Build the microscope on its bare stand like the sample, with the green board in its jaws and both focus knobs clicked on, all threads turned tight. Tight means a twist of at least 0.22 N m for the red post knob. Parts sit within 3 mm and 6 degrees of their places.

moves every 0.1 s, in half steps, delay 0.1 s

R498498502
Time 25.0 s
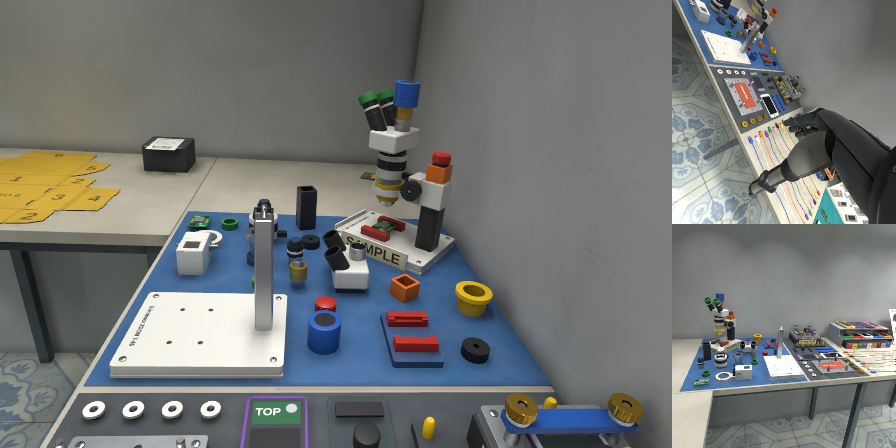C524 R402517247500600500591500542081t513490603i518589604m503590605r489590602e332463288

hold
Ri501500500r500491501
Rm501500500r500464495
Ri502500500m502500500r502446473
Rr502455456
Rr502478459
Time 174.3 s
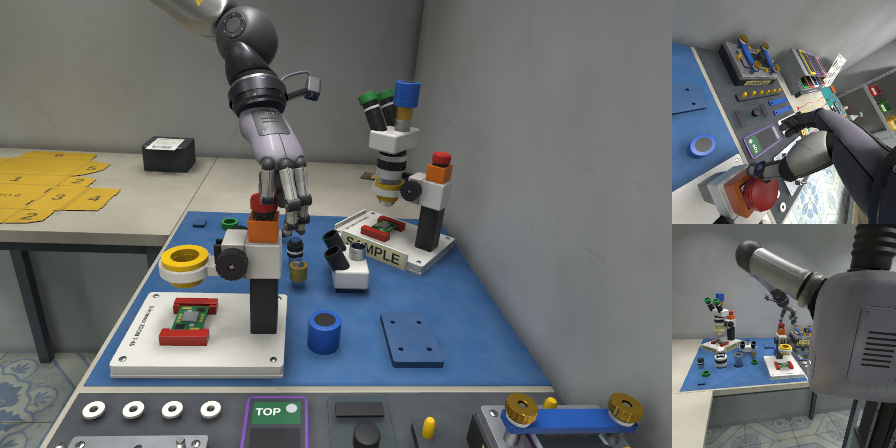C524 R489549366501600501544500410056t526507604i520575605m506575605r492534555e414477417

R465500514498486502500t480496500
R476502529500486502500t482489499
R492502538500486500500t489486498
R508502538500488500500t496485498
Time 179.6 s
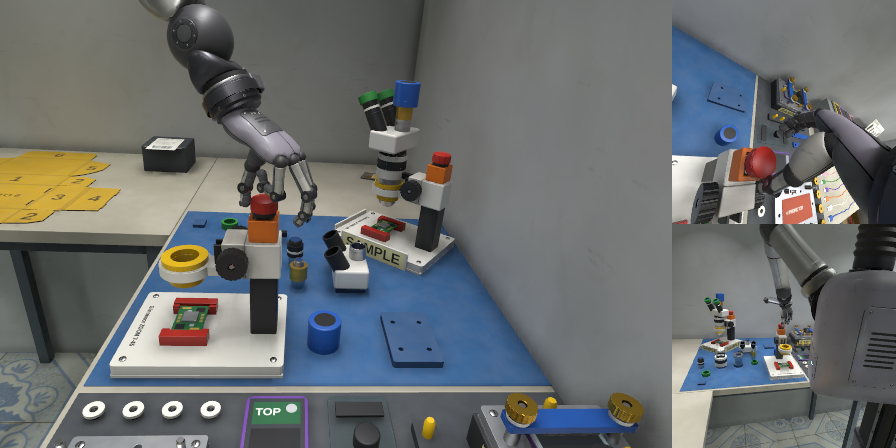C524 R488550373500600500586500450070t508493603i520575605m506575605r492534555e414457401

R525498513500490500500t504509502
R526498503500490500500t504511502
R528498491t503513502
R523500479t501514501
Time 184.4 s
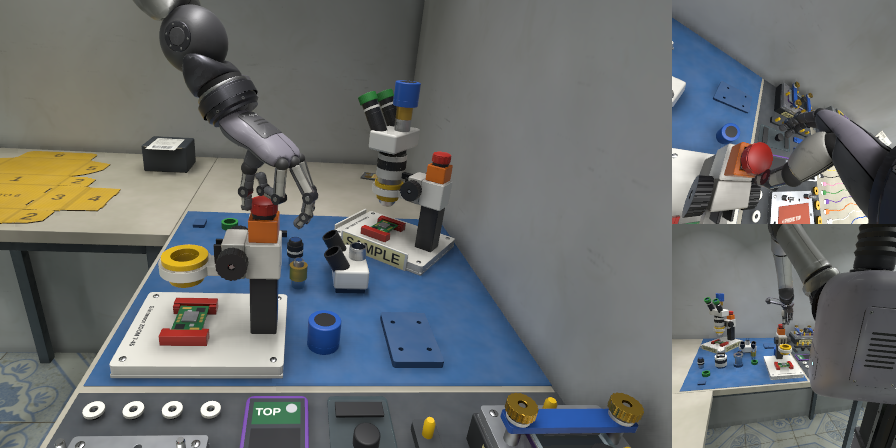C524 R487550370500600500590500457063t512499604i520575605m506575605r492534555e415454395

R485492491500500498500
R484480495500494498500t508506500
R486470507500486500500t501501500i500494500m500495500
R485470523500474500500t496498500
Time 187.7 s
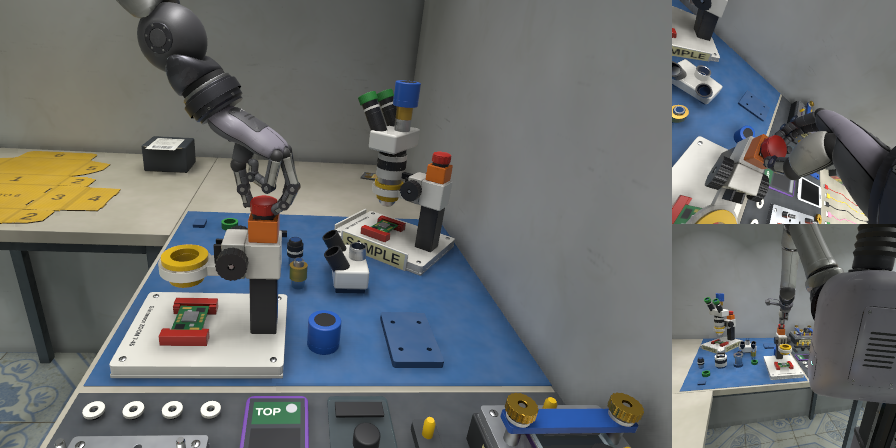C524 R483550376500600500598500480025t512520604i519559606m505557605r492535548e413448384

hold
hold
R498496502500520500500t503530488i497482494
R498496502500540500500
R498496502500558500500
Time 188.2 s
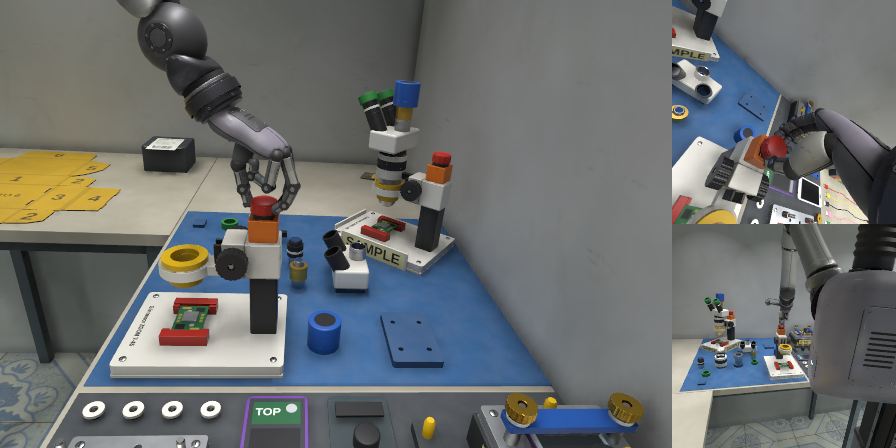C524 R483550376500600500597500476025t512520604i520558606m505557605r492536547e412450390

R496496502500564500500
R496498502500566500500
R496498502500568500500t506523493i498486496m500488496
R496498502500568500500t506522493i498487496
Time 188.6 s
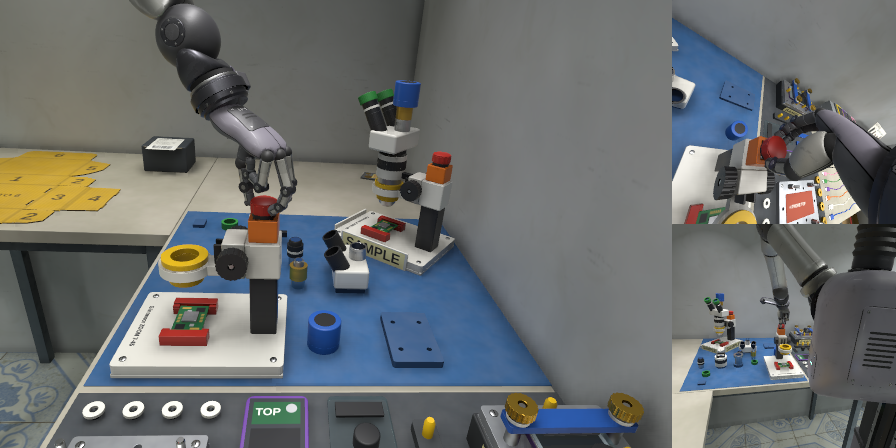C524 R483550376500600500582500443025t510520604i520558605m505557605r492536547e408461411

R496496502500566500500t506524492i498486496
R496498502500566500500t505527490i498485495m499486494
R498498502500566500500t506531488i498482494m499483493
R498498502500568500500t506533486i498481493m499482492
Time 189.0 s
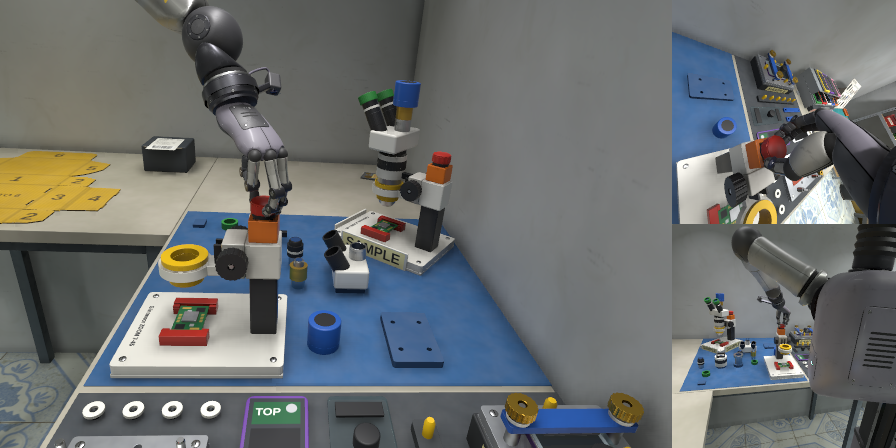C524 R483550376500600500556500417026t511520604i520558605m506558606r492536547e406477423

R498496502500568500500t506534486i498480493
R498496502500566500500m498482492
R498496502500566500500t507534486e530552496
R498496502500566500500t508533486
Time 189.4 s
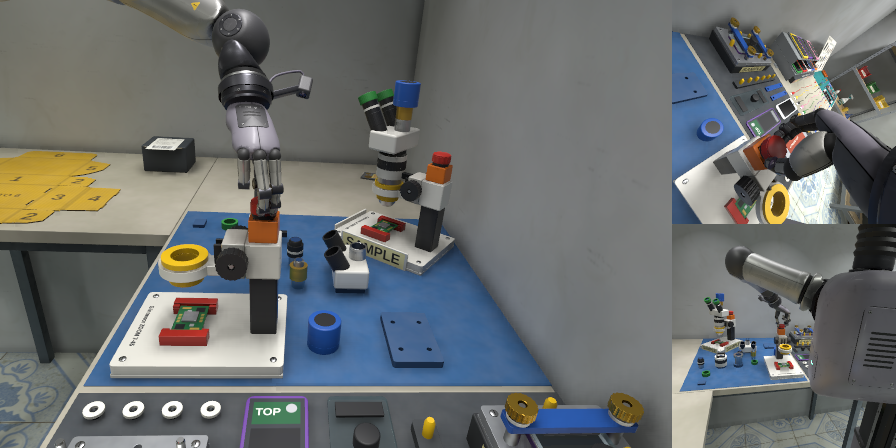C524 R483550376500600500521500402025t510520604i521558605m506558606r492536547e409487425

R498496502500568500500
R498496502500568500500
R498496502500566500500
R498496502500566500500
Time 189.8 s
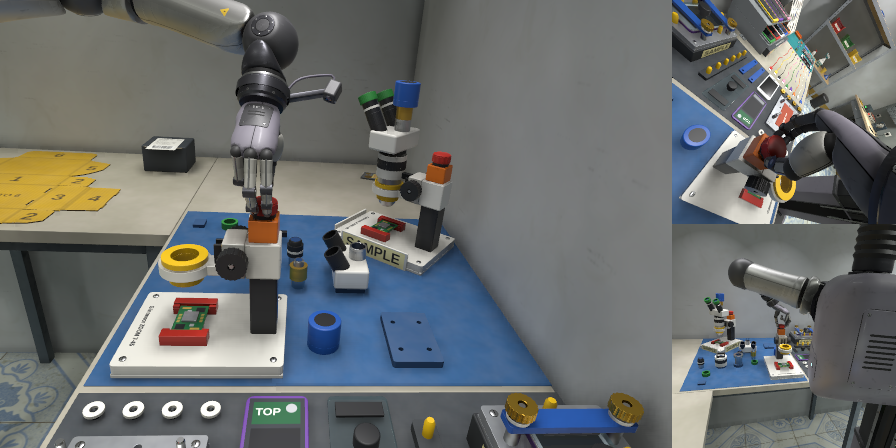C524 R483550376500600500483500401025t512520604i521558605m505558605r492536547e415493422

R498496502502566500500
R498496500502568500500
R498496500502568500500
R498496500500568500500
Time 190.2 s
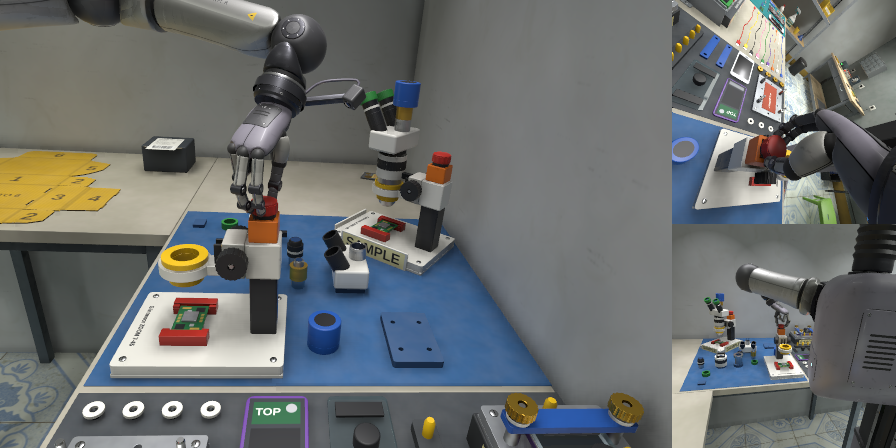C524 R483550376500600500448500414025t511520604i521558605m505557605r492536547e423495416

R498496500500564500500t509533486
R498496500500546500500
R498496500502526500500t510532487
hold
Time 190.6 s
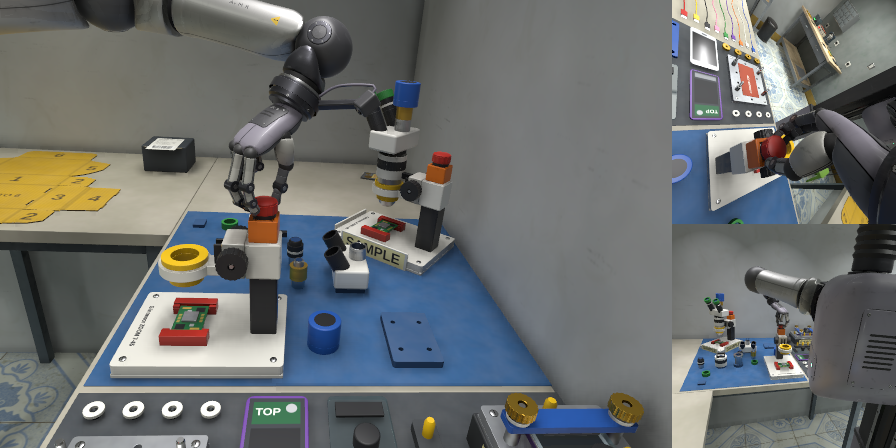C524 R483550376500600499424499435025t510520604i521558605m506558605r492536547e428495410

hold
Rt511531488i496482494m499483493
Rt511530488
R498496500500496500500t506516496i498491498m499491497
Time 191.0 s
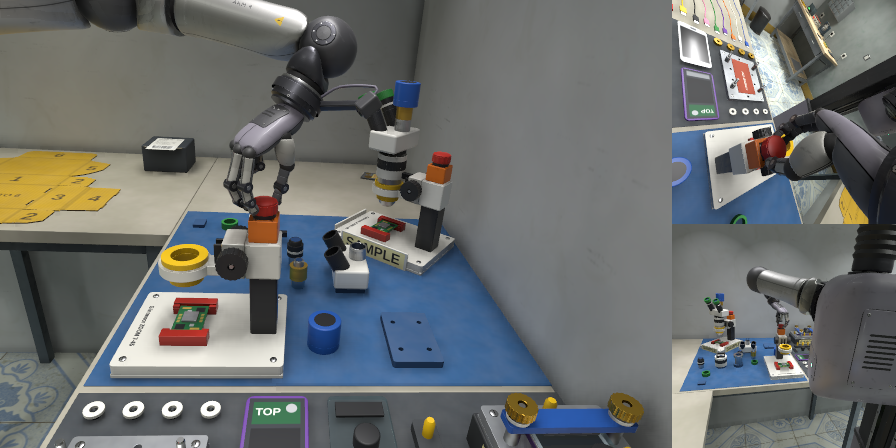C524 R483550376500600500422500437025t511520604i521558605m506558606r492536547e428495410

R498498500500488500500t499500500i501500500m499500500
R498498500500486500500t499499500i501501500m499501500
Rt500498500i500502500m500502500
Rt500497500i500503500m500503500
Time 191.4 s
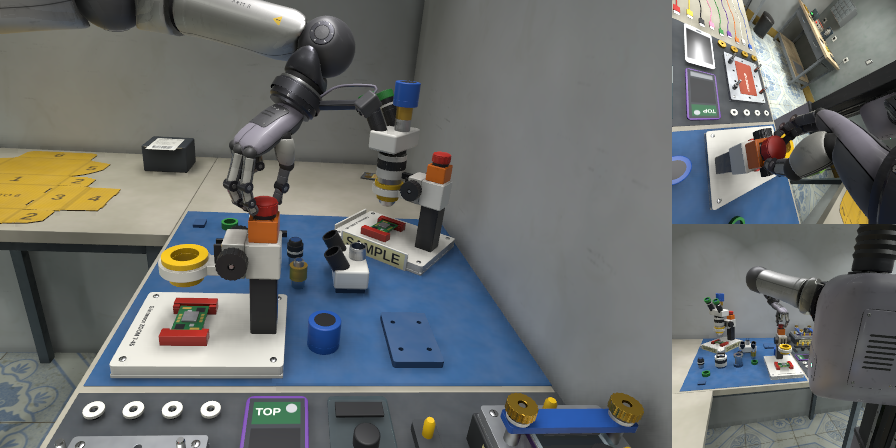C524 R483550376500600500426500433029t510518605i522560606m506559606r492536547e427495411

R498498500t501493499i500507499m500507499r500499502
Rt501492499i499509499m500509499r500499504
Rt502495500i499505500m500506500r500498505
Rm500502500r500499505
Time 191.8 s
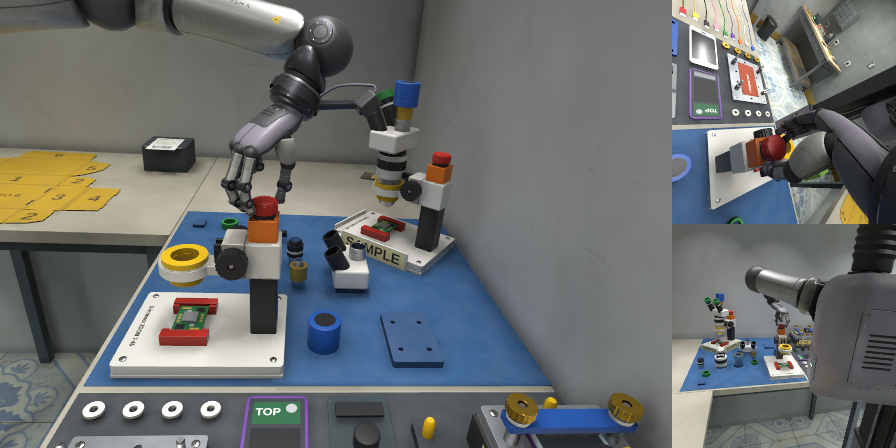C524 R483550376500600500427500432043t511511604i521567605m506567605r492535550e427495411

R496498500500490500500r500499504e494506508
R496498500500476500500t501501500r500500503e485508519
R496498500500456500500i499500500
R498498500500438498500r500500501
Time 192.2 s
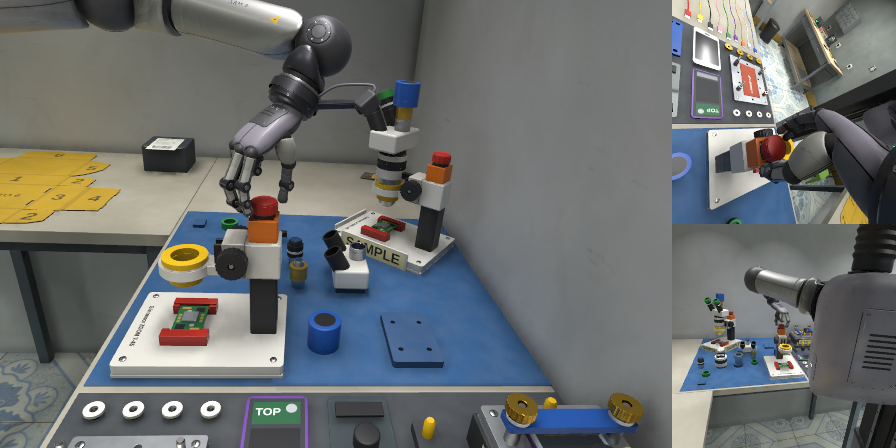C524 R483550376499600500432500427045t512511604i521568605m506568605r492534555e425496413

R498498498500422498500
R498496498500410500500
R496496498500408500500
R496496498498414500500
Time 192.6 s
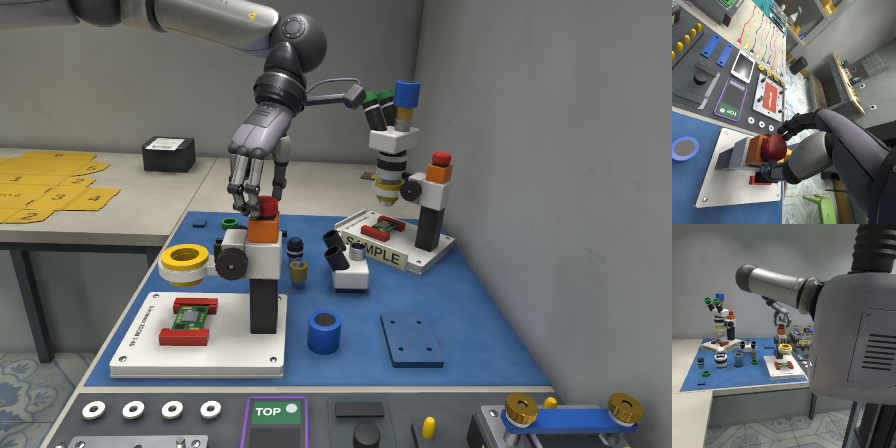C524 R483550376500600501469501405044t513511604i520568605m506568605r492534555e416492421

R496498498498428500500
R498498498498444500500
R498498498500464500500t500508500i500492500m500491500
R498498500t500512500i500488500m500488500
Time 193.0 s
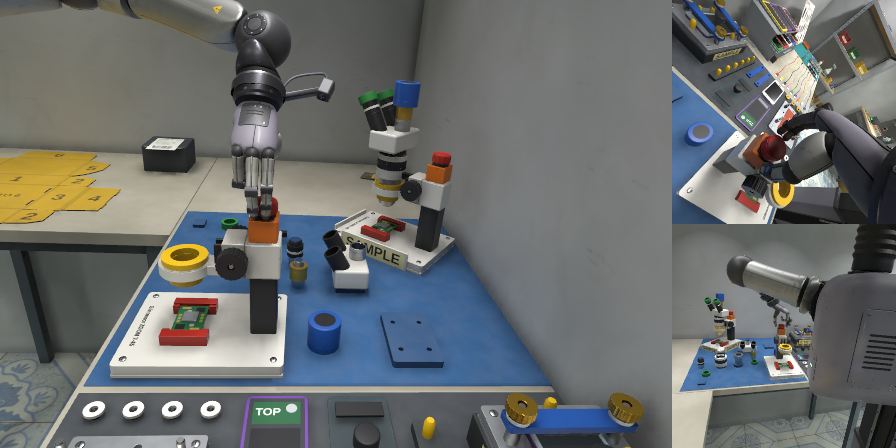C524 R483550376499600500509500400044t513511604i520568605m506567605r492534555e410488424

Rt500512500i500488500m500488500
R498498500500498498500t500504499i500498499m499498499
Rt502515496i499493498m499494497r500500499
Rt503529490i498487496m499488494r500500497
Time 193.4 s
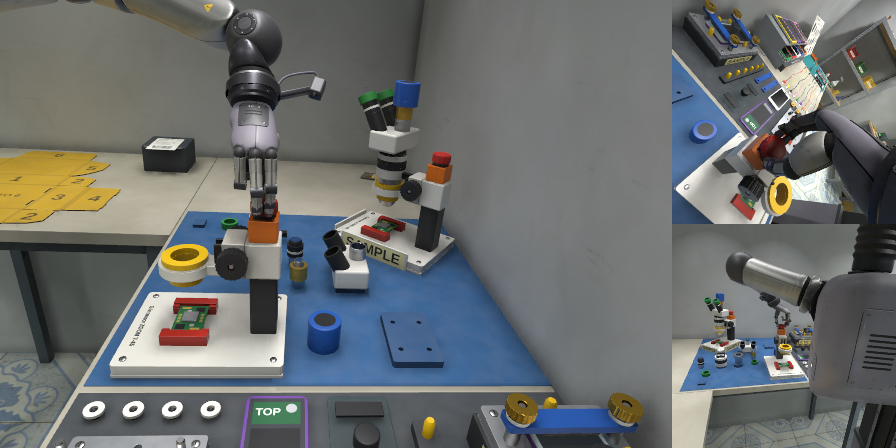C524 R483550376500600500514500401029t512518604i520560606m505559606r492534555e409487425

Rt504533486i498483494m499484493
Rt504532487
Rt505533486i498480494m500482493r500500498
Rr500500498
Ri498481494m500483493r500500498
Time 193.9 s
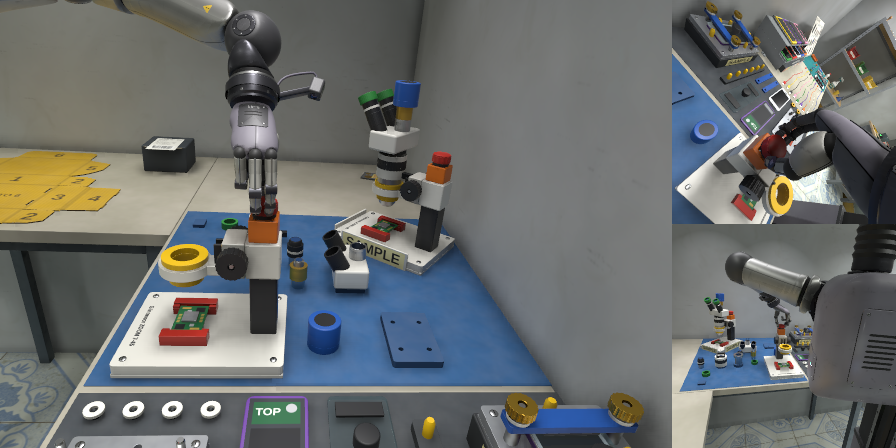C524 R483550376500600500514500401025t512521604i520559605m505558605r492534552e409487425

hold
Rt505534485r500500498
hold
R498498500500504500500
R498498500500520500500r500501498e512516497
R498498500500538500500
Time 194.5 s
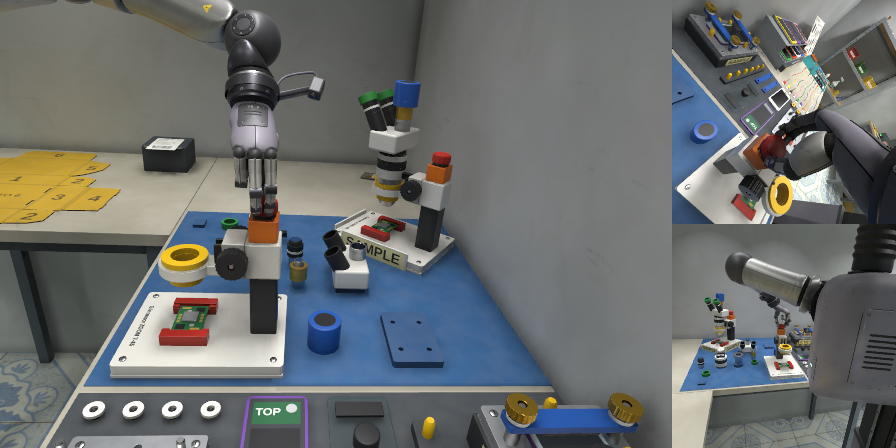C524 R483550376500600500513500401025t512521604i520559605m505558605r492534549e410488424

R498498500500552500500
R498498500500558500500
R498498500500560500500t509533485r500501500
R496498500500560500500
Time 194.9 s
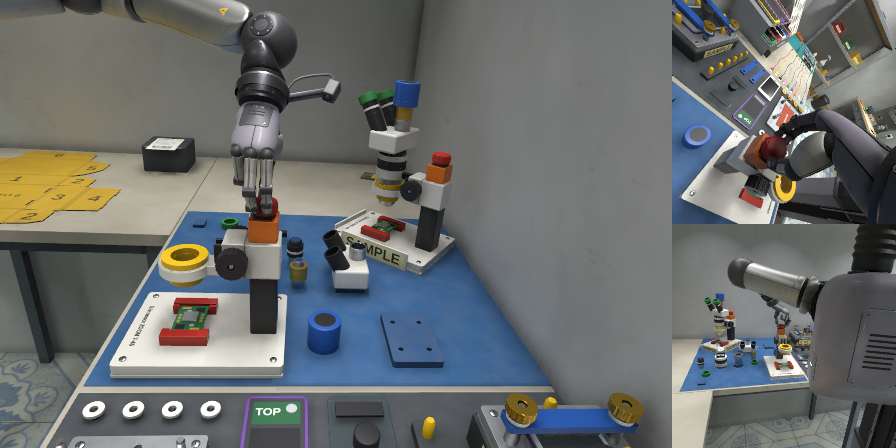C524 R483550376500600500486500401024t506522603i521558605m505559605r492535547e415492422

R496496500500562500500t514533485
R496496500500560500500
R496496500500550500500
R494496500502538500500t516533485i496482494m499482492r500501499
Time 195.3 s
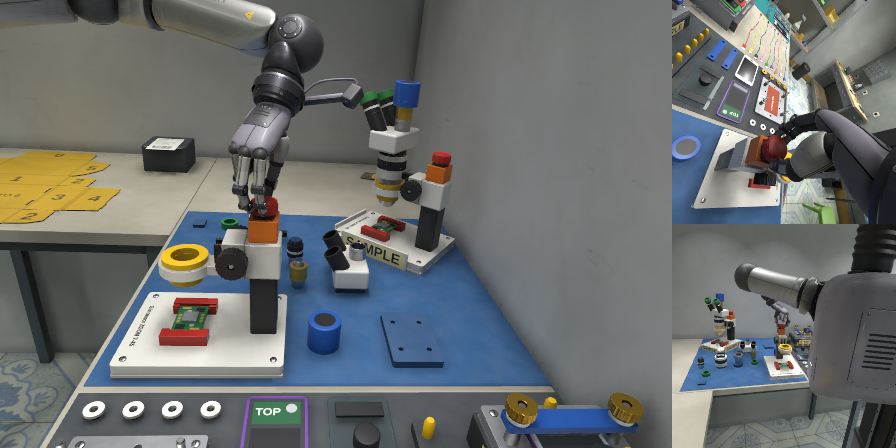C524 R483550376500600500454500411024t505522603i521558605m505559605r492536547e421494417

R494496500502528500500
R494496500502524500500t519533485i496482494e517510485
R496496500500522500500
R496496500500496500500e500500500
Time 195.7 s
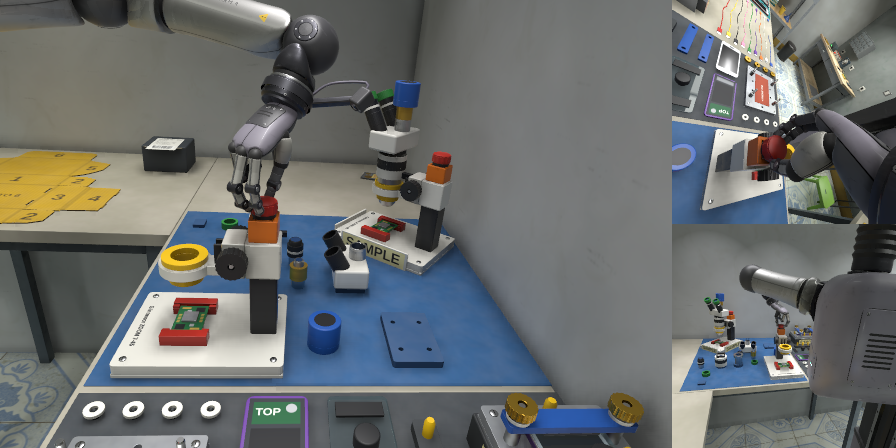C524 R483550376500600500441500419023t504522603i522558605m505558605r492537546e424495415

Rt520534484i495481493
hold
Rt520534484
hold
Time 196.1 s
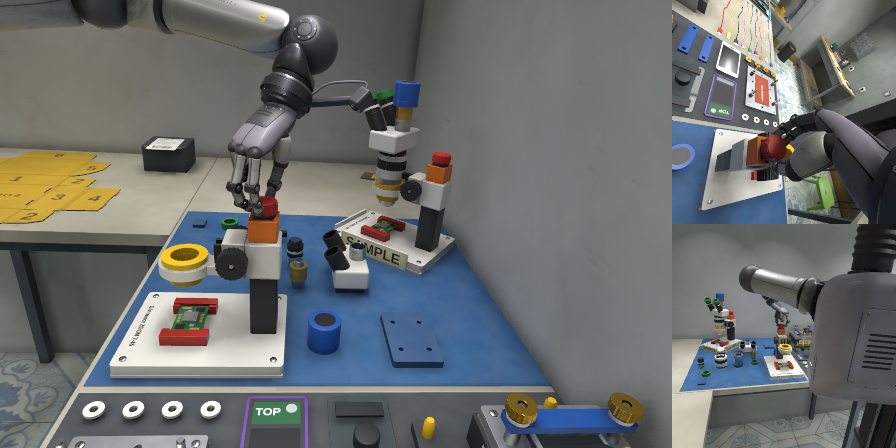C524 R483550376500600500444500417024t506522603i521558605m505558605r492537546e423495416

R498498500500500500500t515524492i497487496m500489496
R496498500500494500500t499507498i499497499m500497499
R496498500500488500500t493500499i501501500m500501500
Rt494499499i500502500m500502500
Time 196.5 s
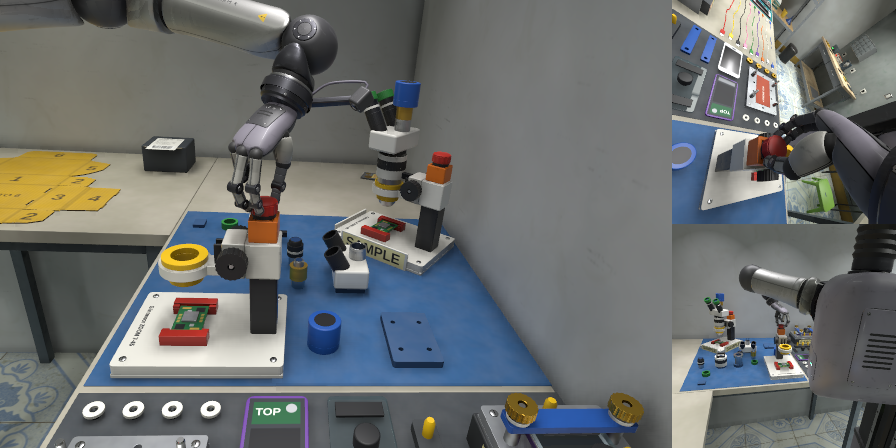C524 R483550376500600500446500416027t511520604i521559605m505559605r492537546e422494416

R494498500500494500500t496498499i500504500m500503500
Rt498495500i500505500m500505500r500500501
Rt502490500i499510500m500509500r500499504
Rt504492501i499506500m501505500r500497505
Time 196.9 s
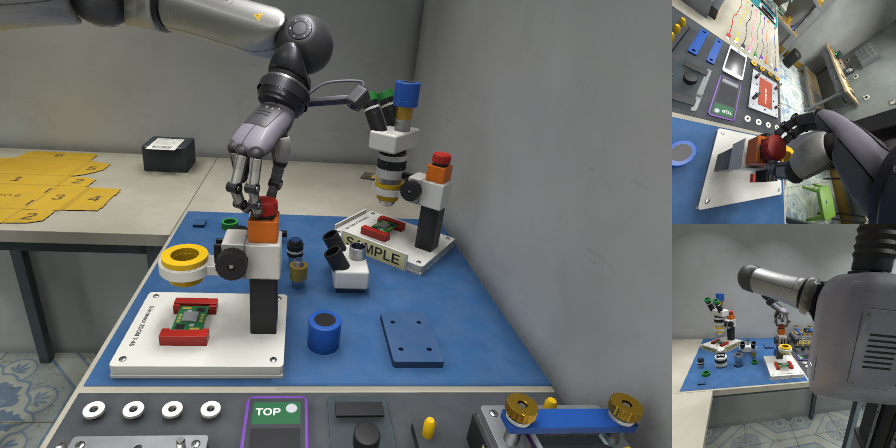C524 R483550376500600500449500414035t507516604i522563605m505563605r492537547e422494417

Rt505496501i498503500r500498505
R498492500r500499505
R498476500t502501500r500500504
R496458504500498500500t501495500i500505500m500506500
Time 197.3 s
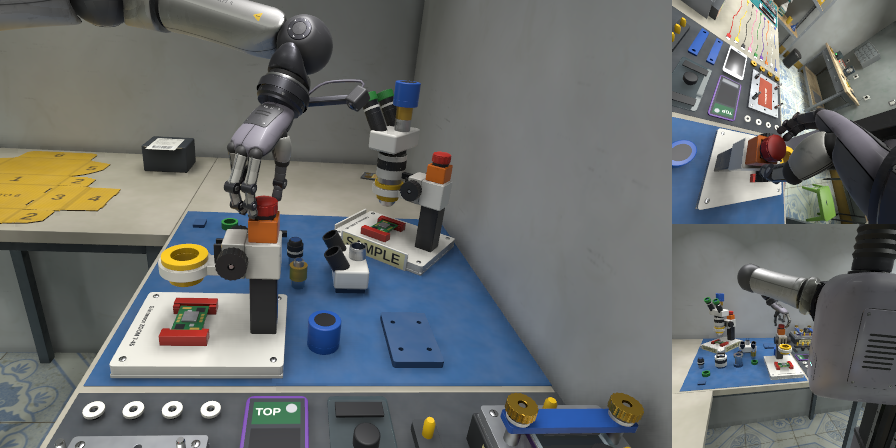C524 R483550376500600500449500414045t512510605i520568605m505567605r492534553e422494417

R493446518500494500500t501492500i500508500m500509500
R488444543500484500500i500508500
R482460579500472500500
R476484611500462500500t500498500
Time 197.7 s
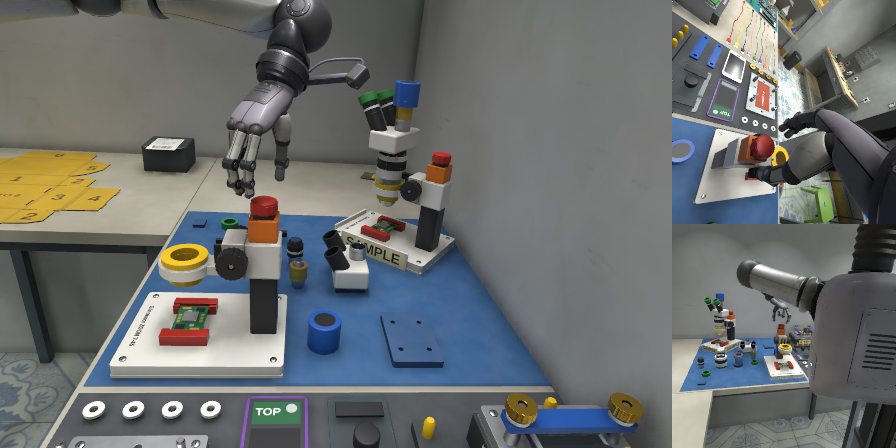C524 R482542380500600500454500411060t513503605i520576605m506576605r492534555e417489419

R471520638500454498500
R468554648500450500500e429530550
R470584648500450500500e436548543
R471606640500454500500e450562535
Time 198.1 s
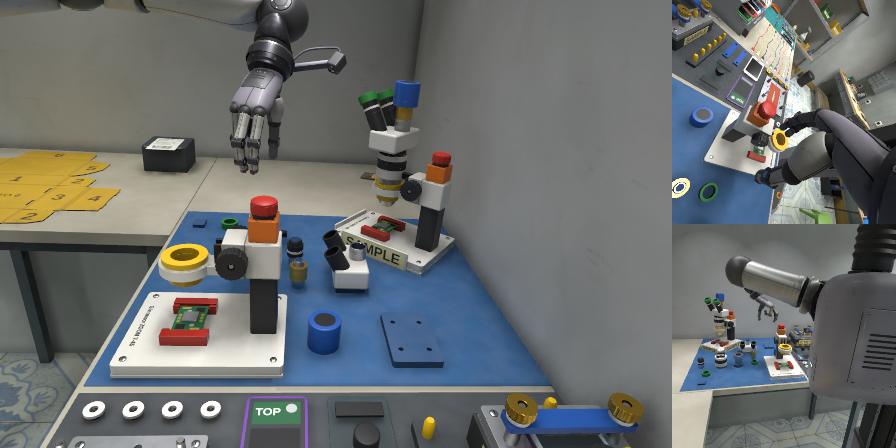C524 R478545402500600500478500403062t512502605i520577605m506576605r492534555e406493428

R475622626502460500500e465568524
R476628609502466500500e477574515
R479618585502474500500
R483600561502482500500
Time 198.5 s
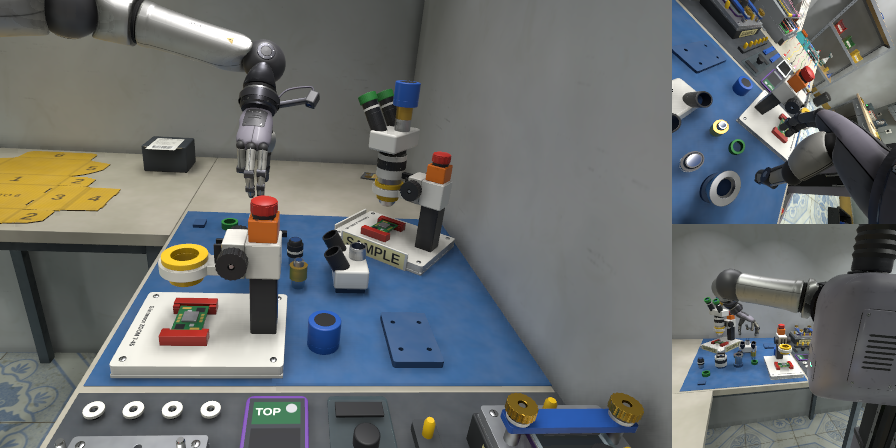C524 R475565423500600500500500400062t512502605i520577605m506576605r492534555e401504431

R490574539502490500500
R493550520
R496530508
R496516502
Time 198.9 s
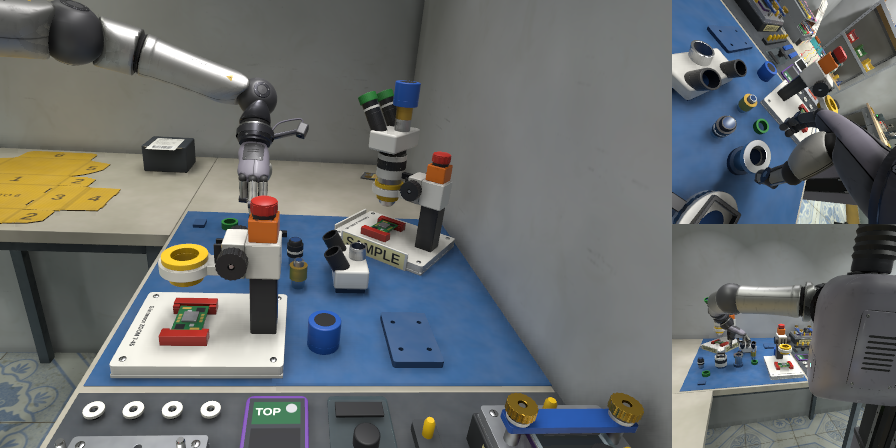C524 R473578429500600500507500400062t512502605i520577605m506576605r492534555e402510430

R498506500
hold
hold
hold
